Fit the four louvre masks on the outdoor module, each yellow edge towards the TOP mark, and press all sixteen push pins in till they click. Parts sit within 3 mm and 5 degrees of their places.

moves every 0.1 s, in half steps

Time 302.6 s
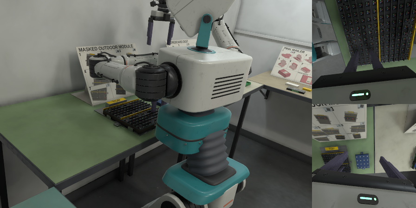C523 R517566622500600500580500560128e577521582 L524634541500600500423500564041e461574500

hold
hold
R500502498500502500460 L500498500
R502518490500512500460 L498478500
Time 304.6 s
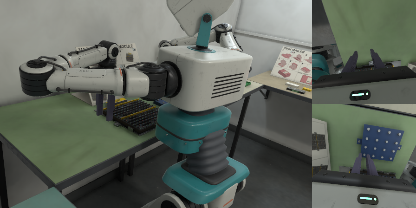C523 R525630590500600501577500436018e595537594 L467622487500600501423500564050e435565419

R500512500 L425500428
R502506500 L426500431
L432500436
L447500453
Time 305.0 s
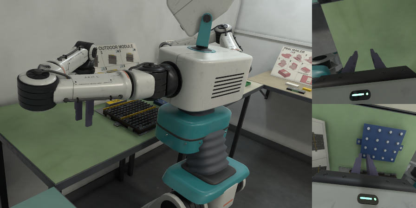C523 R525632590499600501577501436018e595538594 L451622471500600501423500564050e446564396

L467500468
L481500483
L489500490
L495500495
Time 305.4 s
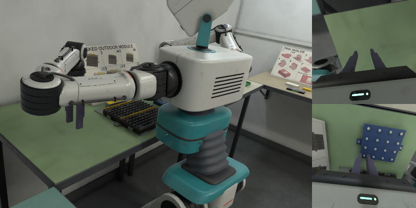C523 R525632590499600500577501436018e595538594 L446622466500600500423500564050e449563392

hold
hold
R500510500
R500518498498500498500
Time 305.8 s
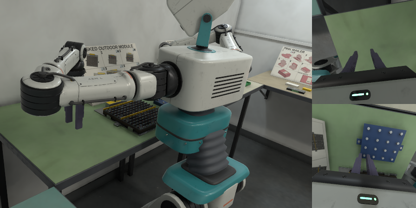C523 R525633590499600501577501436018e595538594 L446622466500600500423500564050e449563392

R500518498
R500510500e501512504
R500504500e505512505
L500500500
